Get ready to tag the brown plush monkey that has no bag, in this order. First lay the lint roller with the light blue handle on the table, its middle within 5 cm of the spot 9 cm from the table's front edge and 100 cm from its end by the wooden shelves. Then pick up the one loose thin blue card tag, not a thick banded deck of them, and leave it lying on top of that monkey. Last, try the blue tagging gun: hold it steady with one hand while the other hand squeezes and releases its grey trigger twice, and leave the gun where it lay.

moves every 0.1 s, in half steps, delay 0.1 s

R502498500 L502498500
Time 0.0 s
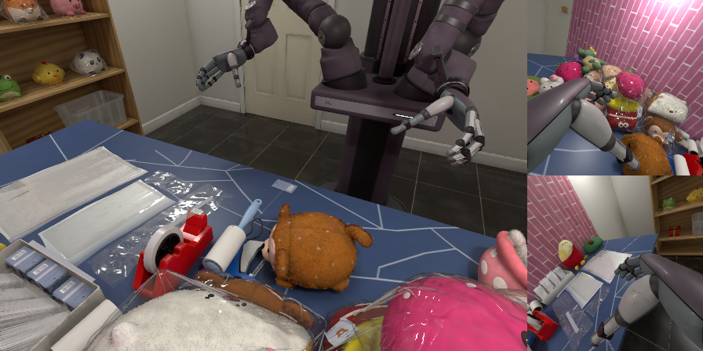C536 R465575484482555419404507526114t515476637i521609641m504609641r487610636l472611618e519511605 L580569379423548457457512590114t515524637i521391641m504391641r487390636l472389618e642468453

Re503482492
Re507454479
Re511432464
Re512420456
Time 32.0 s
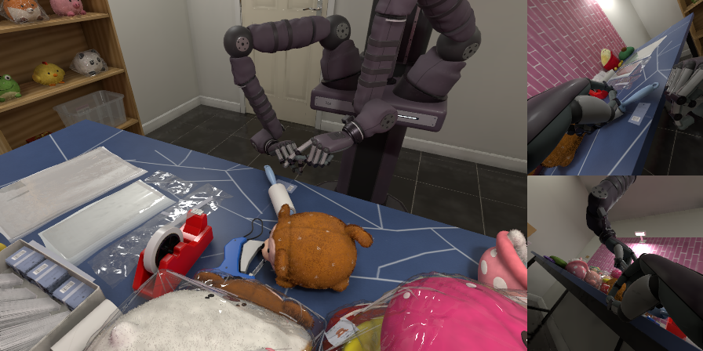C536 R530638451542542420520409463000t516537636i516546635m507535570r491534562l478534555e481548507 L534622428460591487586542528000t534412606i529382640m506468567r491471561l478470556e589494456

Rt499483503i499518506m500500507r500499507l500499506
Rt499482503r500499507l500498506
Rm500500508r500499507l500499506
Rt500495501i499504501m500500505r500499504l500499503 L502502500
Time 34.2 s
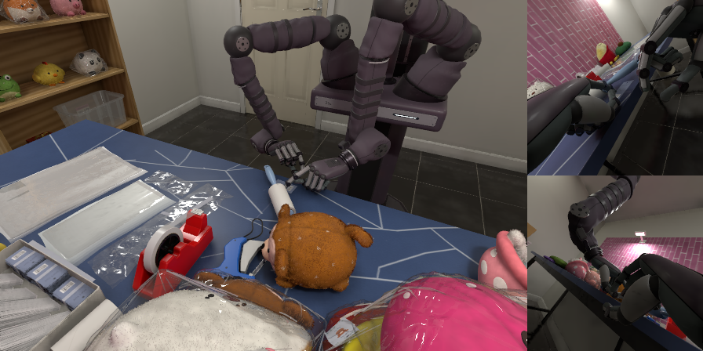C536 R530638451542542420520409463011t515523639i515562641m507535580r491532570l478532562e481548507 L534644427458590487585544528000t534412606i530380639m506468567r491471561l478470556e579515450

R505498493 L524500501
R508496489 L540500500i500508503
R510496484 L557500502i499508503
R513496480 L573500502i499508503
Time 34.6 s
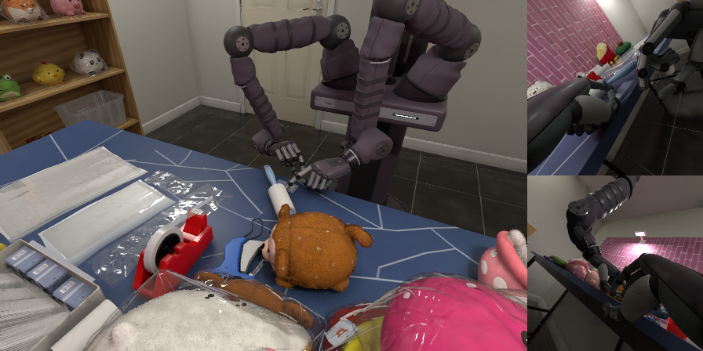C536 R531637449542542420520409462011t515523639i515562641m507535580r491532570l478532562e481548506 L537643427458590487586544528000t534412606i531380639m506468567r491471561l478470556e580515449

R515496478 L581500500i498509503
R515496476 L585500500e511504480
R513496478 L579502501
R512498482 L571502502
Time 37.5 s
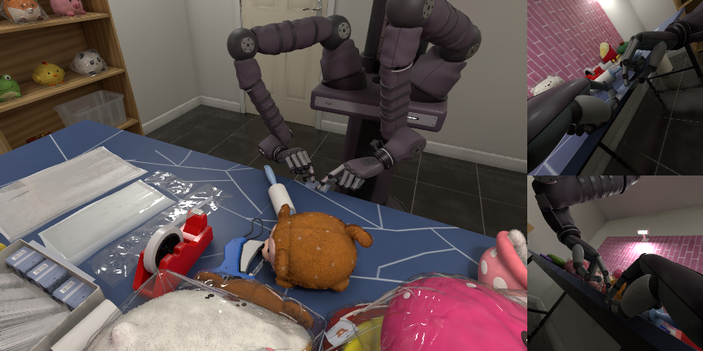C536 R538637437542542420520409463000t515535639i516547640m507535576r491532566l478532559e484549499 L559643428458590487586544528000t534412606i529383641m506468567r491471561l478470556e584517442

Rm500500496l500501497 L525442480
Rm500500496r500501497l500501497 L539418462502498498500i500501500e544414508
R502486502m500500496r500501497l500501497 L551410444502496498500i501496498
R502462500 L558412427501492496500i501495498
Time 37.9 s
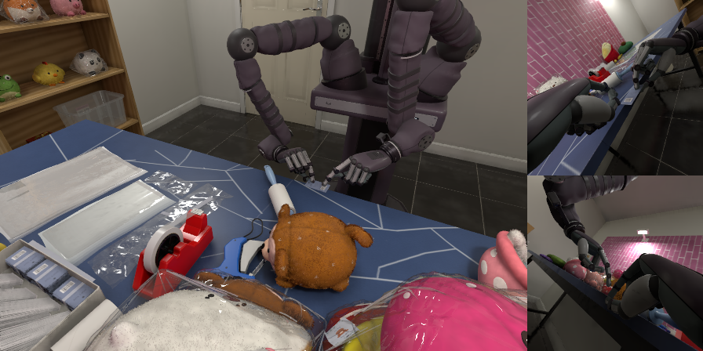C536 R538636437542542420520409463000t515535639i515547640m507535571r491534561l478533555e484548499 L564632423460591487586542529000t534412606i529386641m506468567r491471561l478470556e590505443

R501432492m500501496r500501497l500501497 L563418418501492496500
R501406476500504502500 L566420412501490496500
R497400450500510502500 L568422411e578428497
R493408422498516500500m500501498r499502499l499501499 L566424410500490498500
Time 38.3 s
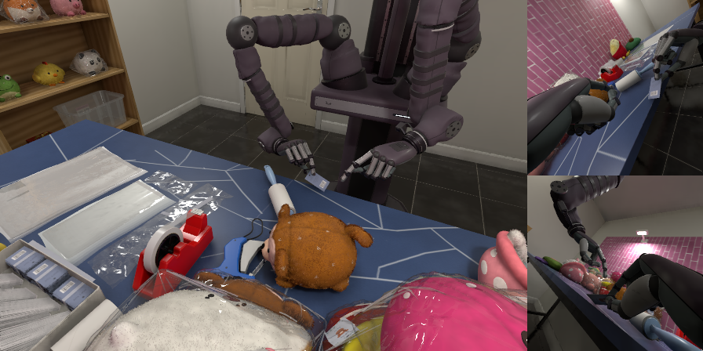C536 R537624434541543419519410462000t515536639i515546640m507537567r491535559l478534552e485536500 L574619409462592486585540533000t534412606i529383640m506468567r491471561l478470556e603492442

R490424400498522500500 L566424410499490496500
R488436389498526500500 L566424410499490496500
R487442383500526500500 L566422410501490496500
R489444380500528500500 L566422412502490498500e580452511
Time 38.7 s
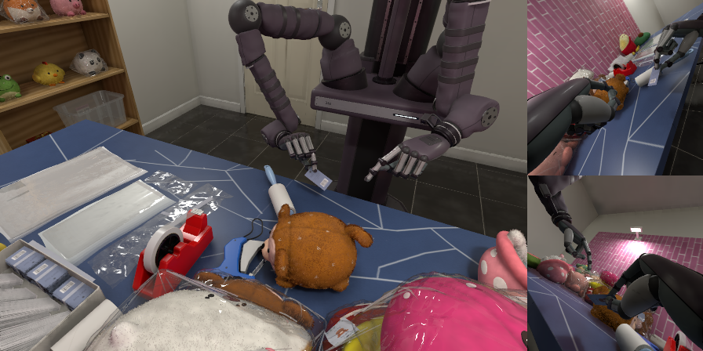C536 R535613417530542415514409460000t515536639i515546640m507537565r490536558l477535552e488528496 L585607394465592484584538537000t534412606i529383640m506468567r491471561l478470556e616482443

R486444379500528500500 L562424414502492498500e572460512
R486446379500528500500 L559430421502492498500
R486446379500528500500 L552438430499492496500
R486446379500528500500 L546448441
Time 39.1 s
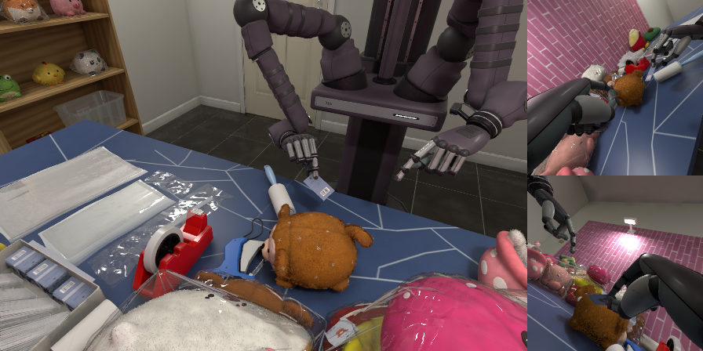C536 R532605397518542411508409459000t515536639i515546640m507537565r490536558l477535552e493524490 L594596381467593483583537542000t534412606i529383640m506468567r491471561l478470556e627476445

R486444379500528502500 L534462457500496498500
R486444379500528502500 L521476475
R487454383500526500500 L510488488
R488470391500524500500
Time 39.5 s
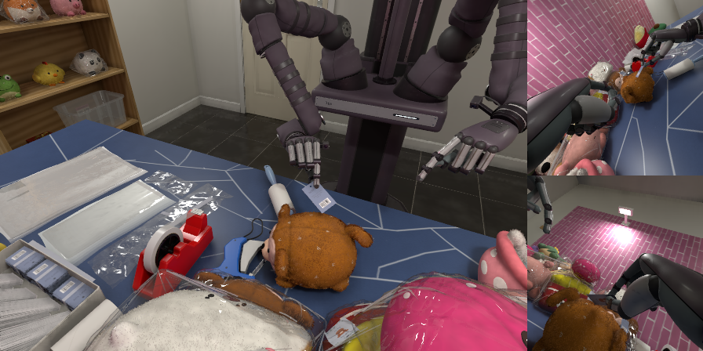C536 R529597377505542410503409458000t515536639i515546640m507537565r490536558l477535552e499521484 L598592375468593483583536543000t534412606i529383640m506468567r491471561l478470556e632474446

R491496410500518500500
R492520434
R496534460
R497532478
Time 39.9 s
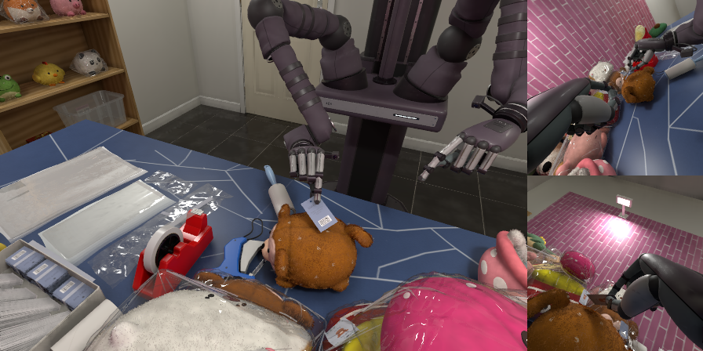C536 R528598365498543410499410457000t515536639i515546640m507537565r490536558l477535552e503526477 L599591375468593483583536543000t534412606i529383640m506468567r491471561l478470556e632474446

R501520490
R501510496
hold
hold
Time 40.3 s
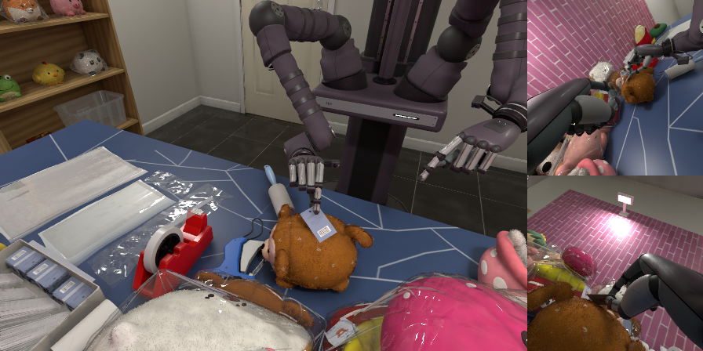C536 R527601363497542409499409458000t515536639i515546640m507537565r490536558l477535552e503529476 L598591375468593483583536543000t534412606i529383640m506468567r491471561l478470556e632474446

R500500502
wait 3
L498498502
hold
R498498502
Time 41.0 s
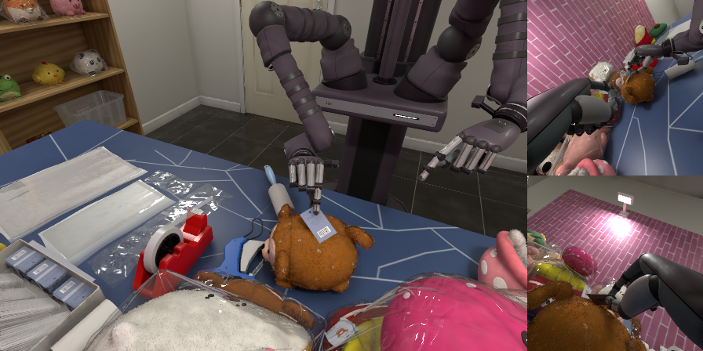C536 R527601363497542409499409458000t515536639i515546640m507537565r490536558l477535552e503529476 L598591375468593483583536543000t534412606i529383640m506468567r491471561l478470556e632474446

hold
hold
Rt500505498i501493497
R500496502t501500500i500499500
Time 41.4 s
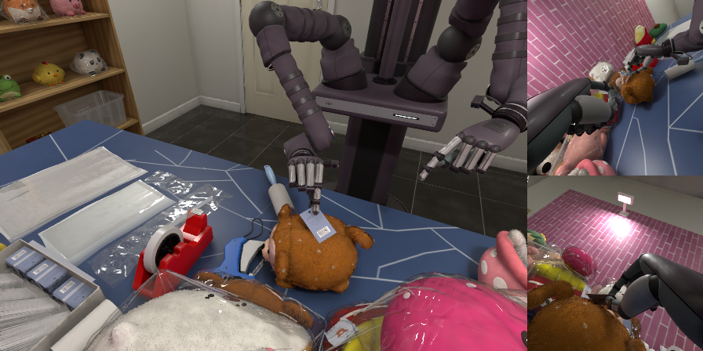C536 R527601363497542409499409458000t515536639i515546640m507537565r490536558l477535552e503529476 L598591375468593483583536543000t534412606i529383640m506468567r491471561l478470556e632474446

R502492502t500498500i500502500
R503490506t500496500i500504500
R502490512t500490500i500511499m500499502r500498503l500499503
R501488520m500496505r501497507l501497506
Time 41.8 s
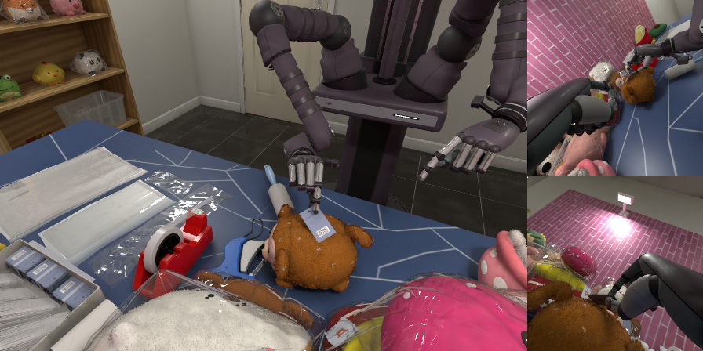C536 R527600363497542410499409458000t515532639i515550641m507537565r490536558l477535552e503528476 L598591375468593483583536543000t534412606i529383640m506468567r491471561l478470556e632474446

R500478530t500495500i500507500m499500507r501496508l501497507
R501470536m499499508r500499507l501498506
R502474530t500500501m500500508r500499505l500499505
Rm500500503
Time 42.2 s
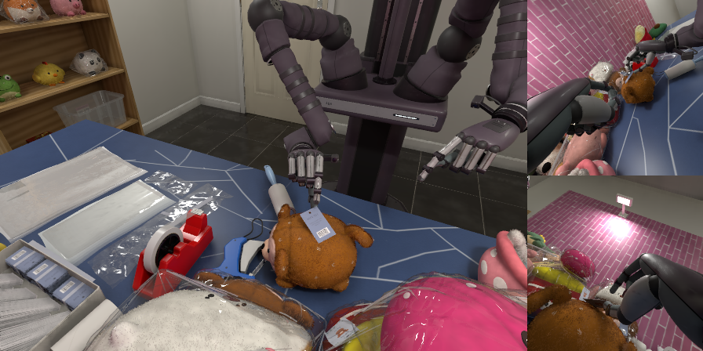C536 R527597368497542409499409458007t515525639i515559640m507535574r491533567l478532560e502523479 L598591375468593483583536543000t534412606i529383640m506468567r491471561l478470556e632474446

R501492508m500500503r500500502
Rm500500503r500500501
Rm500500503
R500498502
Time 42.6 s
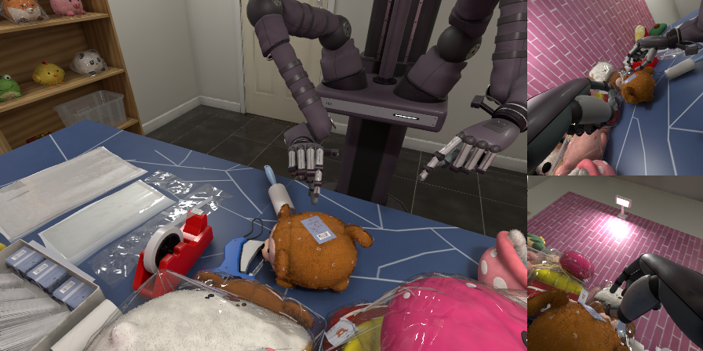C536 R527596369497542409499409458007t515525640i515559640m507535579r491532570l478531562e502523479 L598591375468593483583536543000t534412606i529383640m506468567r491471561l478470556e632474446

Lt500502503i499500500
Lt499518518i496502500m500500502
Lt494551535i491505501m501499506r500499503l500499501
Lt487590531i489506500m501498509r500499505l500499504
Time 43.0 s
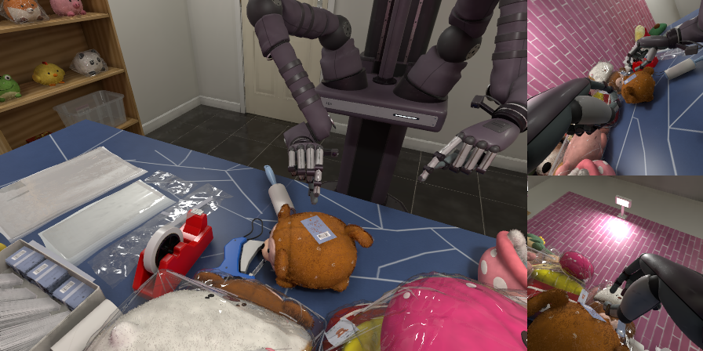C536 R527596369497542409499409458007t515525640i515559640m507535579r491532570l478531562e502523480 L598591375468593483583536543000t533432626i525385641m506468569r491471562l479470556e632474446

Lt484587513i491505500m501499507r500498507l500499505
Lt487557498i495503500m500498506r500498505l499499505
Lt493527494m500498505r500498504
Lt497511496m500498503
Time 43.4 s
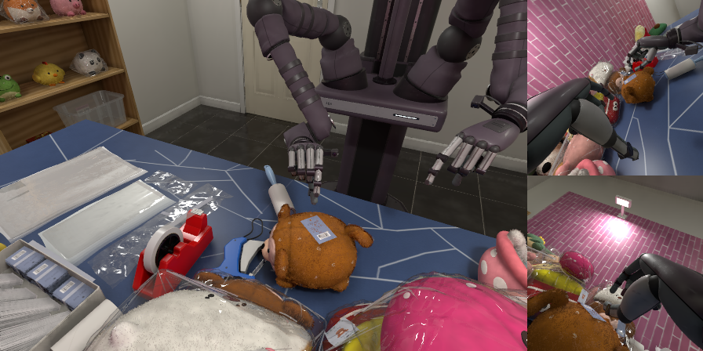C536 R527596369497542409499409458007t515525640i515559640m507535579r491532570l478531562e502523479 L598591375468593483583536543076t516519639i515391641m507466579r491468569l478468562e632474446

hold
hold
Re514492488
Re533480475
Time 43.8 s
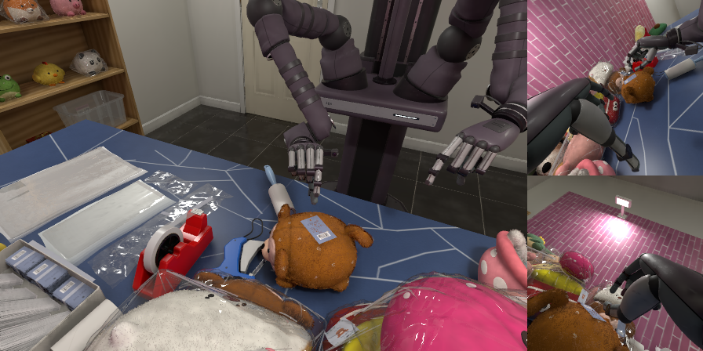C536 R527596369497542409499409458007t515525640i515559640m507535579r491532570l478531562e502522479 L598591375468593483583536543082t515525637i515391641m507465580r491468570l478468562e632474446

Re553468462
R502498502e564464456
Re570466455
Re572470455
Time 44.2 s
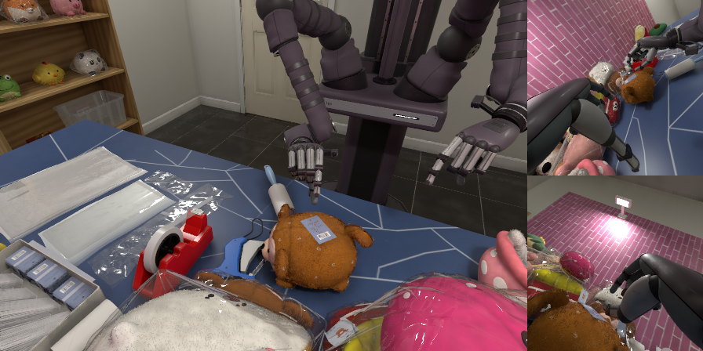C536 R528596369498542409499409458007t515525640i515559640m507535579r491532570l478531562e511517473 L598591375468593483583536543082t515525637i515391641m507465580r491468570l478468562e632474446

Re577474457
Rt500499500i500501500e579478458 Lt500495502i500501500
R501486508t500487500i500513500e565474472 Lt500490503i500512500
R501468518t500483500i500516500e542462494
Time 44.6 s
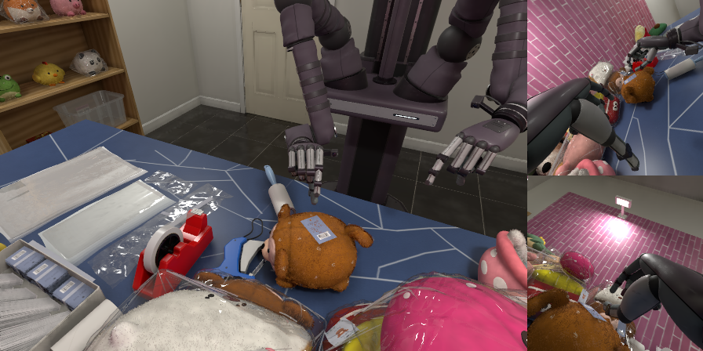C536 R528596369498542409499409458012t515522640i515563640m507535580r491532570l478531562e523513467 L598591375468593483583536543075t515520639i515395641m507465580r491468570l478468562e632474446

R489454524504502501500 Li500510500
R473450522511502505500
R468460515513502506500 Le512500496
Lt500503499e540496494
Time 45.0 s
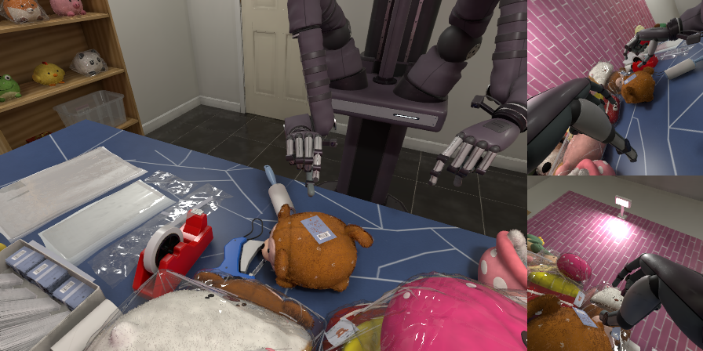C536 R524589372496546411501411454032t515508640i515575640m507535580r491532570l478531562e525504471 L598591375468593483583536543064t515513641i515404641m507465580r491468570l478468562e632474446

R490488503 L500498502t500495501i500510500m500500499r500500499l500500499e563494491
Lt500497500i499500500m500500501r501500500l500500501e575494491
Lt500492501i500507500m500500499r500500499l500500499e575496491
Lt500501498i500495499m500500501r500500501l500500501e572500492
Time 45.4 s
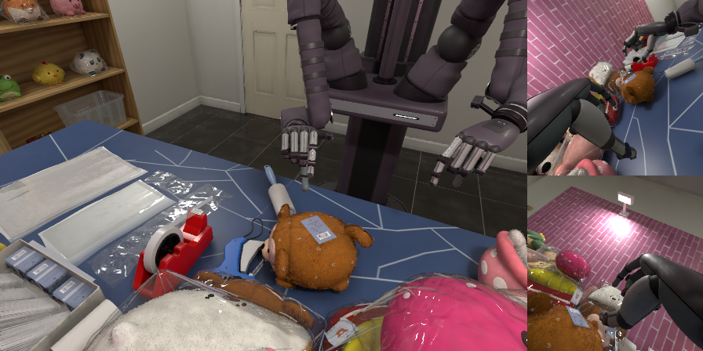C536 R523588373495548412501412452032t515508640i515575640m507535580r491532570l478531562e525502472 L598592375468593483583536543056t515509641i515410641m507465579r491468569l478468562e643473445

Le568502492
Le563504491
Li500498500e559506491
Le555508492
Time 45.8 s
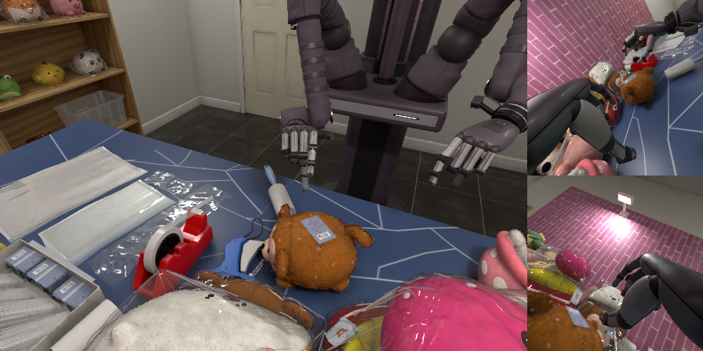C536 R523588372495548412501412452032t515508640i515575640m507535580r491532570l478531562e525502472 L598592375468593483583536543062t516512639i515405640m507465580r491468570l478468563e654473443

Le551508493
Le548510493
Le546510493
Le544512494
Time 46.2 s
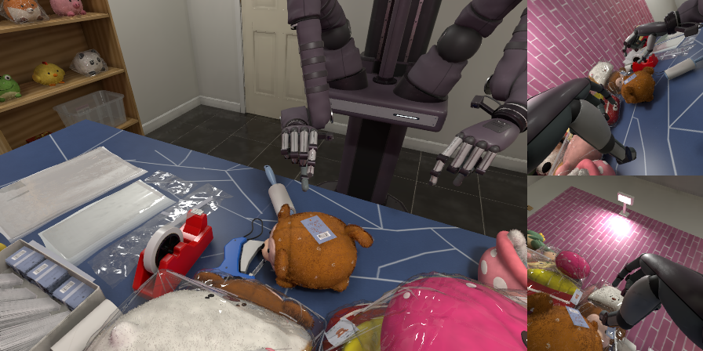C536 R523588372495548412502412452032t515508640i515575640m507535580r491532570l478531562e525502472 L598591375468593483583536543062t516512639i515404640m507465580r491468570l478468563e662474443

Le544512494
Le542514494
Le542514494
Le542516494
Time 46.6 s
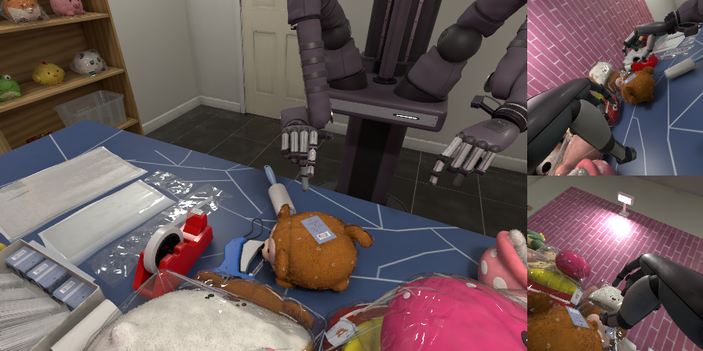C536 R523588372495548412502412452032t515508640i515575640m507535580r491532570l478531562e525502472 L598591375468593483583536543062t516512639i515404640m507465580r491468570l478468563e669476442

Le542516494
Le540518494
Le540518494
Le542520494
